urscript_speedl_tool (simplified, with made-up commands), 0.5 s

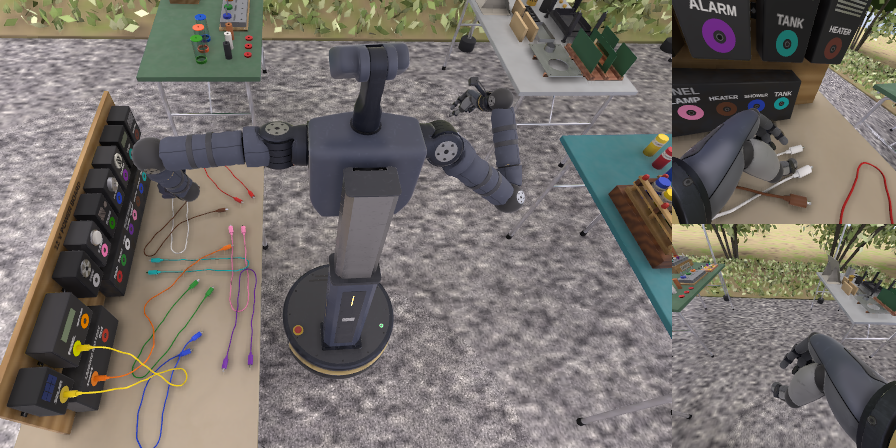R 485 941 1165, -51 85 15, 27 0 96, 13, tips 15 27 124, 16 67 126, 6 43 74, -10 40 66, -22 39 60. L -545 1202 998, -2 70 71, 100 0 4, 14, tips 16 -26 125, 15 -67 125, 6 -43 74, -10 -40 66, -22 -39 60. Base. Camera 2057, 5 82 56, 100 -6 0

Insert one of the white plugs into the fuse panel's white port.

right: speedl(in_tool([0.000, 0.000, 0.000, 0.00, 0.00, 0.00]), a=5)
right: rq_move(221)
right: set_thumb([0.000, 0.000, 0.000])
right: set_index([0.000, 0.000, 0.000])
right: set_middle([0.000, 0.000, 0.000])
right: set_ring([0.000, 0.000, 0.000])
right: set_little([0.000, 0.000, 0.000])
left: speedl(in_tool([-0.031, -0.038, 0.035, 0.04, 0.00, -0.05]), a=5)
left: rq_move(219)
left: set_thumb([0.000, 0.000, 0.000])
left: set_index([0.000, 0.000, 0.000])
left: set_middle([0.000, 0.000, 0.000])
left: set_ring([0.000, 0.000, 0.000])
left: set_little([0.000, 0.000, 0.000])
set_base([0.000, 0.000, 0.000])
